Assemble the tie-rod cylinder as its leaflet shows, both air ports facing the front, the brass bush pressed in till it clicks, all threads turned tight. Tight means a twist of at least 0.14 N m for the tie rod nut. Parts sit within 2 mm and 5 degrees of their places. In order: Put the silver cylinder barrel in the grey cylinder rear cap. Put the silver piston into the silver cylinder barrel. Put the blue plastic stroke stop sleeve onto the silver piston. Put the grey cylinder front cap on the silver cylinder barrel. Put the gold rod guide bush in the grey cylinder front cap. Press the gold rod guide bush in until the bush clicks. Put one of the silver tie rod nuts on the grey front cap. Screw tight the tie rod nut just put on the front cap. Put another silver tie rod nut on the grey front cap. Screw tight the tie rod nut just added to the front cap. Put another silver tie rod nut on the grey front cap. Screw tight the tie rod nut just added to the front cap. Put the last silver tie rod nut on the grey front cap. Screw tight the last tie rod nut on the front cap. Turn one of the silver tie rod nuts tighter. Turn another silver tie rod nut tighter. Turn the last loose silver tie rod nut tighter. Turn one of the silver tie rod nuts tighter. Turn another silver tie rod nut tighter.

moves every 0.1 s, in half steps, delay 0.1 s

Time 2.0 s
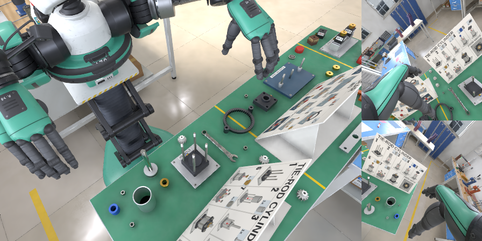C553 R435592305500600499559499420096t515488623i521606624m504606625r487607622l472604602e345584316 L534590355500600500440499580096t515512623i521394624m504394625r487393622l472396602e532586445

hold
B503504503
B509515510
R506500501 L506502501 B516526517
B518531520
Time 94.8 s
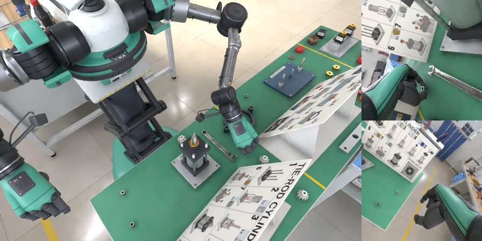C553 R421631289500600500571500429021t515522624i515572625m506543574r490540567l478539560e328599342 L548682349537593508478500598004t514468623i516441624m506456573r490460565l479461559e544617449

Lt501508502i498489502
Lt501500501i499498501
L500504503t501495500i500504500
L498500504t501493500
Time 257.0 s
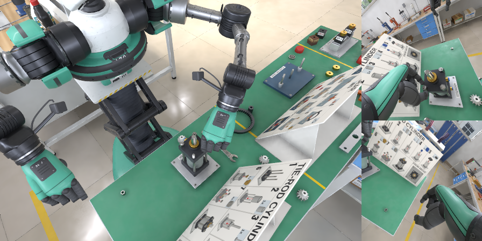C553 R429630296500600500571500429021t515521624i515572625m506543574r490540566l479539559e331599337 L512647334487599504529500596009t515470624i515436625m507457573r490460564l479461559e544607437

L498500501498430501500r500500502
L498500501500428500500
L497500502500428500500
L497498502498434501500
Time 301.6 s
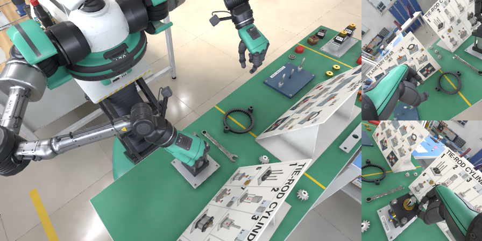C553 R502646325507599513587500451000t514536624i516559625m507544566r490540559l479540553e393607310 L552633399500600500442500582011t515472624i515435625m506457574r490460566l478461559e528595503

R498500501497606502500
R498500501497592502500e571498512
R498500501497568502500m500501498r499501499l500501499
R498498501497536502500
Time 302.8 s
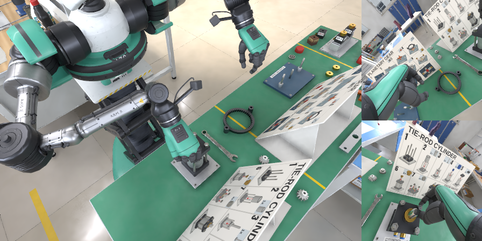C553 R502646325509599510567501426004t515534624i516562625m507545563r490542556l478542551e401606311 L552633399500600500442500582011t515472624i515435625m506457574r490460566l478461559e528595503

R499498498503396498500t500498500i500501500e437496492
R502498499503398498500i500500499e462486496
R503498498503402498500
R503498498502406496500
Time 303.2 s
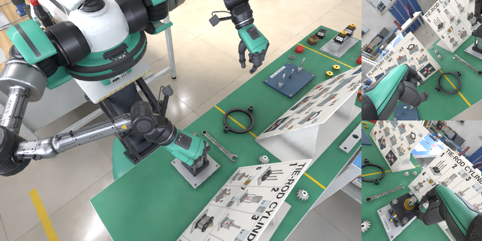C553 R502646325501599514598501482006t515533624i516562625m507545563r490542556l478542551e393605310 L552632399500600500442501582011t515472624i515435625m506457574r490460566l478461559e527594503

R502500499503404498500
R502498499503400498500t500498500m500500502r500499502l500499501
R503498498503400498500
R503498500502406499500i500499500e583502519
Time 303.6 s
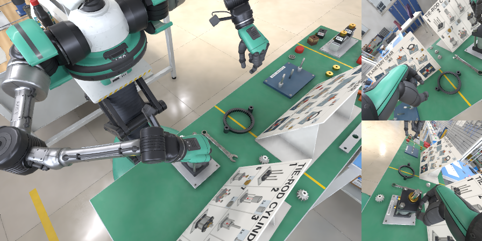C553 R502646324492599512581500559008t515531624i515563625m507545564r490541558l478541552e403609312 L552633399500600500442500582011t515472624i515435625m506457574r490460566l478461559e528594503

R501498502502428499500m500500502r500500502l500500502
R500498500502464499500
R500498500500490500500i500500501m500499505r500500502l501498503
Rt500499500i500501500m500500504r500500502l501498503
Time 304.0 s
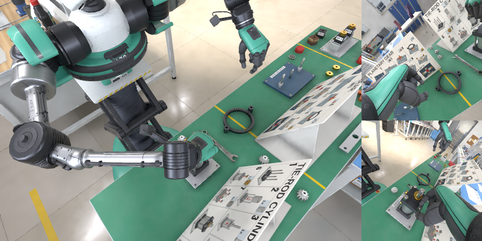C553 R502646325489599510564499577008t515531624i516563625m507544567r490541560l478540554e413608314 L552633399500600500442500582011t515472624i515435625m506457574r490460566l478461559e528595503

Ri500501500m499501504l501499503
Rm499501503r500500502l501499502
R500500500r500500502l500500502
Rm500500502r500500502l500500502
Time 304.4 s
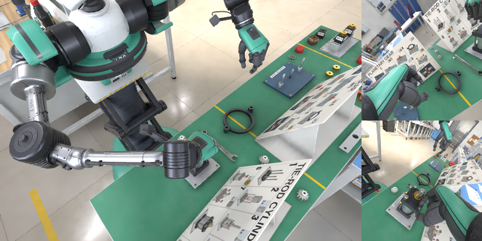C553 R502646325489599509564500577009t515530624i516564625m506545571r490541563l479538558e413608314 L552633399500600500442500582011t515472624i515435625m506457574r490460566l478461559e528595503

Rm500500502r500500502
R500500500500498500500t500504500i500497500m500499503r500500503l500500502
R500502500500492500500
R500502500500488500500i500497500
R501502502t500503500i500496500
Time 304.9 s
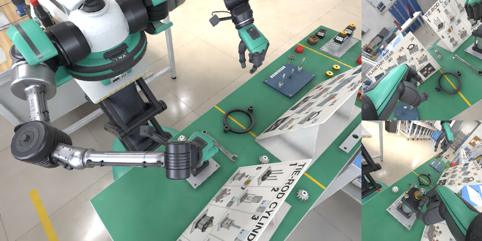C553 R502646325489599509560500580004t515534624i516561625m506544574r490541566l478539560e414608315 L552633399500600500442500582011t515472624i515435625m506457574r490460566l478461559e528595503

Rt500503500i499501500
R498500501500502500500t500503500
R498500501500510500500i501496499
R501500502500524500500t501507497i501490497m500500497r500500498l501501498
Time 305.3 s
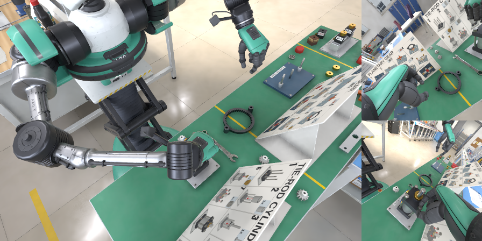C553 R502647325489599509564500577002t515535624i516560625m506544574r490541566l478539560e414609315 L552633399500600500442500582011t515472624i515435625m506457574r490460566l478461559e528595503

R500500500498550501500t501506498i501492498r500500497
R497502500498584501500i500495499m500500497l501500497e419494477
R497500500497602500500t501507498i501495499m500500497r500500497l500500497
R496500501499600498500t501509497i501494498m500500497r500500497
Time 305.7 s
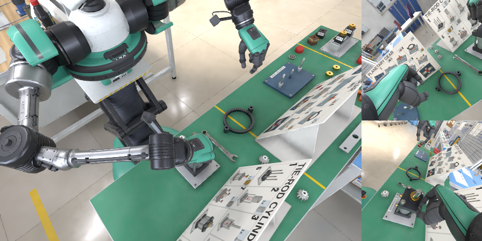C553 R502646325495599512594501535002t515535624i516559625m506544571r490540563l479539557e399607311 L552633399500600500442500582011t515472624i515435625m506457574r490460566l478461559e528595503

R496502501500596500500t501510497i501491497m500500497l501500498
R498502501500592500500t502511497i501490497m500500497r500500497l501501498e470498497
R498502501498592501500t503512496i502488496m500500497l501501498e497524502
R497502502498598501500t503513496i502488496m500500497r500501497l500500498
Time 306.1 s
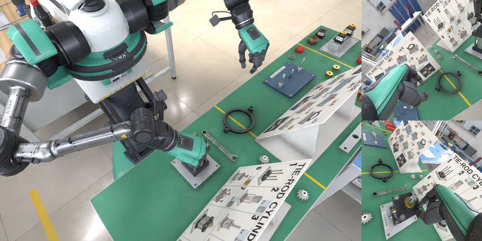C553 R502646325506599513591500459001t514536624i516559625m506544567r491541559l479540554e392608310 L552633399500600500442500582011t515472624i515435625m506457574r490460566l478461559e528595503

R497502502498608501500m500500497l500500498
R498500501497606502500m500500497r499501498
R500500503497592502500e574494513
R498500501497568502500m500501498r499501499l500501499
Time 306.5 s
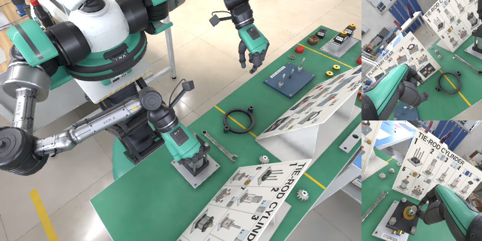C553 R502646325514599507548500412001t514536624i516559625m506544564r490541557l479540552e403609312 L552633399500600500442500582011t515472624i515435625m506457574r490460566l478461559e528595503

R498500501500534503500
R500500500500510503500
hold
hold
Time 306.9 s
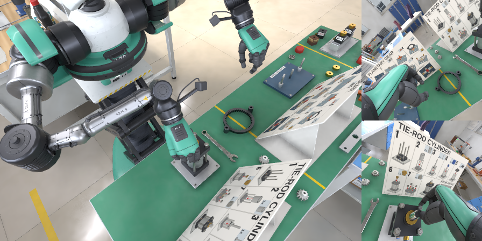C553 R502646325514599505534500406001t515536624i516559625m506545563r490542557l478541551e407608313 L552633399500600500442500582011t515472624i515435625m506457574r490460566l478461559e528595503

R498498501501488502500t501507498i501493498
R498498501501472502500t500501500i500499500
R498498501503438500500t500499500i500501500e446492487
R499500498503406500500t500498500i500501500
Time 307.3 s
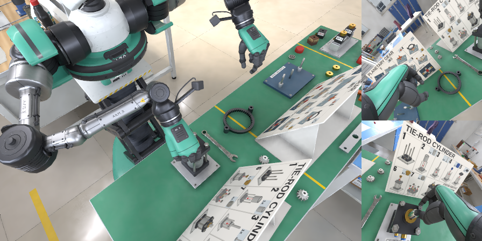C553 R502646325511599508555501417003t515535624i516561626m506545563r490542557l478541551e402608312 L552633399500600500442500582011t515472624i515435625m506457574r490460566l478461559e528595503

R499498498502392499500t500497500i500501500
R502498499503390498500t500497500i500501499e454492494
R502500499505394496500
R503498498505400496500
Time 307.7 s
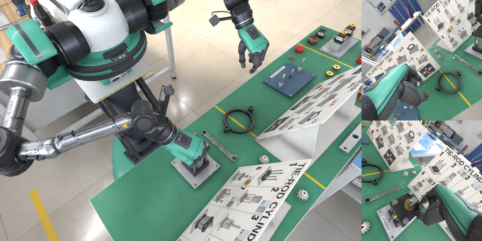C553 R502646325501599514598501481007t515532624i515563625m506545563r490542557l478541551e393607310 L552633399500600500442500582011t515472624i515435625m506457574r490460566l478461559e528594503

R503498498503400498500
R503498498503398498500m500500501r500500501l500500501
R503498498503400498500t500499500m500498503r500500502e569506514
R503498500502408496500l500499502
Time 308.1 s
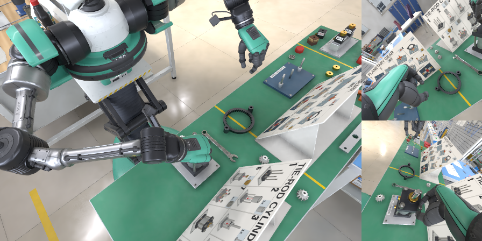C553 R502646325492599512585500552007t515532624i515563625m506545564r490542557l478541552e404609312 L552633399500600500442500582011t515472624i515435625m506457574r490460566l478461559e528595503

R503496500500428497500m500499503r500500502
R501498502500464500500m500501503r500500502l500500502
R498498501500490500500m500501504l500500503
Rt500499500i499500500m500500504r500500502
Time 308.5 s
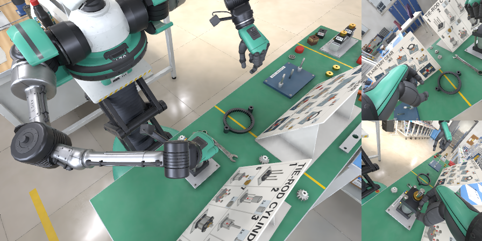C553 R502646325490599510564499577008t515531624i516563625m506544568r490542560l478540555e413609315 L552633399500600500442500582011t515472624i515435625m506457574r490460566l478461559e528595503

R499500498m500501504r500500502l500500503
Rm500500502
Rm500500502r500500502
Rm500500502r500500502l501500501
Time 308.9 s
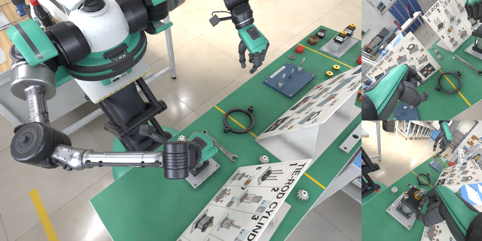C553 R502646325490599510564499577009t514530624i515563625m507544571r490542562l478540557e413609315 L552633399500600500442500582011t515472624i515435625m506457574r490460566l478461559e528595503

Rr500500502
R498500501500498500500t500504500i500497500m500500503r500498503l501499502
R500500500500492500500
R500502500500488500500i500496500
R501500502t501503500i500501500
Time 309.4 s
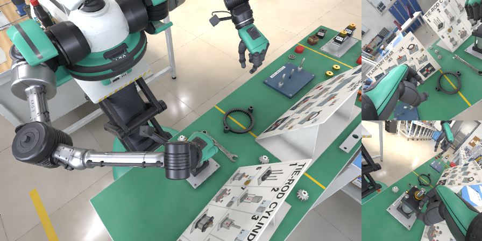C553 R502647325489599509560499580004t515534624i515561625m507544575r490540566l479539559e414609315 L552633399500600500442500582011t515472624i515435625m506457574r490460566l478461559e528595503

R501500502t501503500
hold
R498500501500510500500t500501500i500498500
R500500503498524501500t501505498i501493498m500499498r500501499l500500499
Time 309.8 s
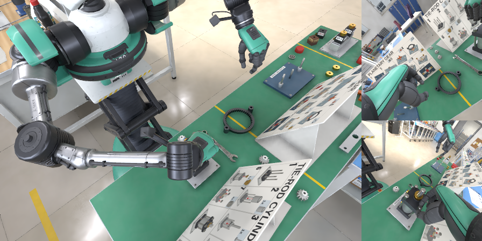C553 R502647325489599509564500577003t515535624i515561625m507544575r490540566l479539560e414609315 L552633399500600500442500582011t515472624i515435625m506457574r490460566l478461559e528595503

R500500500498550501500t501511496i502488496m500500497r500500497l501500497
R497502500498584501500e419496477
R497502500498604501500t501512496i501491497m500500497r500500497
R496500501499604498500t501513496i501490497m500500497r500500497l501500498
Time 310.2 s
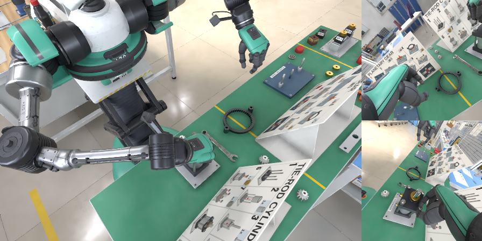C553 R502647325496599513597501525001t515535624i516559624m507544571r490540562l479539557e400608311 L552633399500600500442500582011t515472624i515435625m506457574r490460566l478461559e528595503

R497500500499598498500m500500497l501500498
R498502501500596500500t502512496m500500497r500500497l500500498
R498502501498596501500i502489496m500500497r500501497l500500498
R497502502498602501500
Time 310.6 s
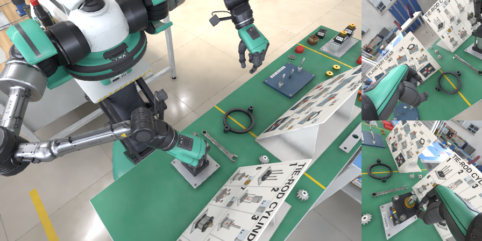C553 R502646325506599513590500456001t514536624i516559625m507544568r490540559l479539554e392605310 L552633399500600500442500582011t515472624i515435625m506457574r490460566l478461559e528595503

R497502502498610501500t503512496m500500497r500501497l500501498
R498500501497604502500
R498500501497590502500m500500497r500501498l500501498
R498498501497562502500
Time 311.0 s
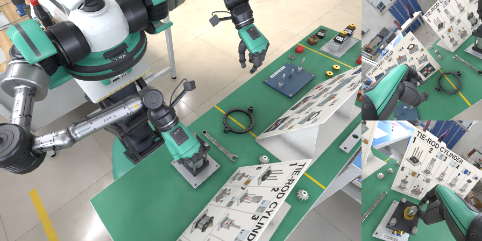C553 R502646325514599506540500408001t515536624i516559625m507544565r490541557l478540552e404606312 L552633399500600500442500582011t515472624i515435625m506457574r490460566l478461559e528595503

hold
R500500500500506503500m500501498r499502499l500501499
hold
Rt501511497
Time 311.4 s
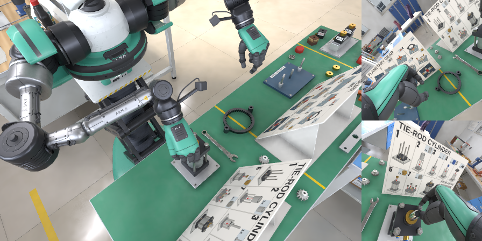C553 R502646325513599505534500406001t516536624i516559625m507545563r490543556l478541551e407606313 L552633399500600500442500582011t515472624i515435625m506457574r490460566l478461559e528595503

R500498500500494500500t501505499i501495499m500500501r500499500
R498496501500482500500t500500499i500501500m500499501l500499501
R498498501503452500500t500499500
R500500500503416500500t500498500i500501500e432494485
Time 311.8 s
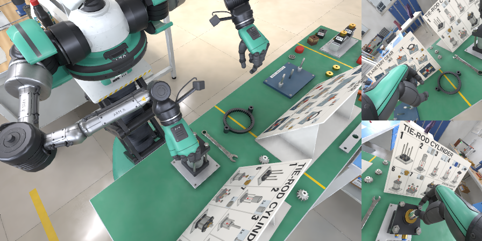C553 R502646325511599508557501418003t516535624i516562625m507544563r490542556l478541551e403606312 L552633399500600500442500582011t515472624i515435625m506457574r490460566l478461559e528595503

R499500498502398499500
R499498498503396498500e445494493
R502498499503400498500i500499499
R503498498503404498500i500498499e493500500
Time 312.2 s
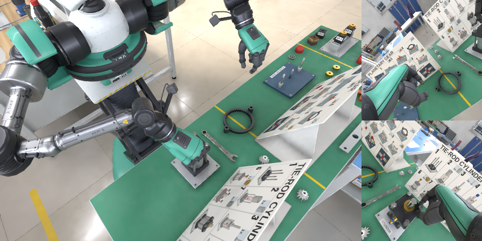C553 R502646325503599513595501470005t515534624i516563625m507544563r490542556l478541551e392605310 L552633399500600500442500582011t515472624i515435625m506457574r490460566l478461559e528595503

R502498496503404498500
R503496498503402498500
R503500500503400498500
R503498500503402498500
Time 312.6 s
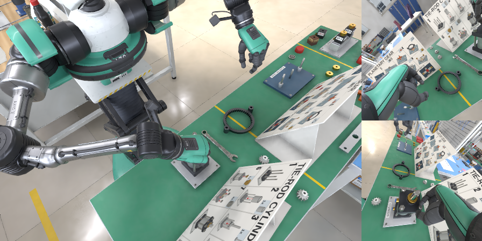C553 R502646325493599512587500549005t516534624i516562625m507544563r490542556l478541551e400608311 L552633399500600500442500582011t515472624i515435625m506457574r490460566l478461559e528595503

R502498499502410499500
R500496500502438499500
R500498500
Rt500498500m500500501r500500501
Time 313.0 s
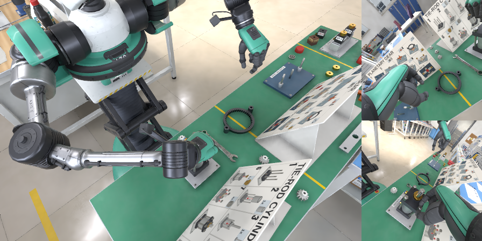C553 R502646325489599510564499576004t516534624i516562625m507544563r490542556l478541551e412609315 L552633399500600500442500582011t515472624i515435625m506457574r490460566l478461559e528595503

Rm500500502r500500502l501500501
hold
Ri500499500
Rm500500501
hold
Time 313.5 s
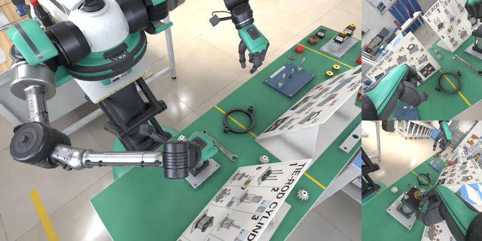C553 R502646325489599510565500576006t515532624i516562625m507544565r490542558l478541552e412609315 L552633399500600500442500582011t515472624i515435625m506457574r490460566l478461559e528595503

Ri499502501m499499506r500499505l501499505
R500500500500498500500t500503501i500498501m499499509r500498508l501498507
R500502500i499502500e502494499
R501502502t500504501l500500503
R502500503t500506500
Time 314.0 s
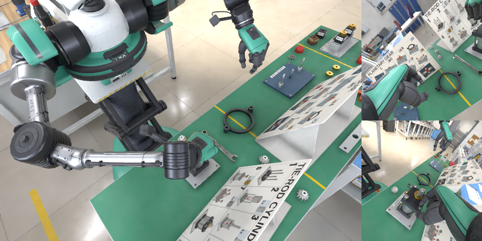C553 R502647325489599509564500577004t516534625i515563625m506543574r490540566l479539559e413608314 L552633399500600500442500582011t515472624i515435625m506457574r490460566l478461559e528595503

Rt500506499i500501500
Rt500504499i500498500
R501500502500512500500t500509497i501493499m500500498r500501498l500500499
R501500502500530500500t501514495i502489497m500500497r500500497l501500497
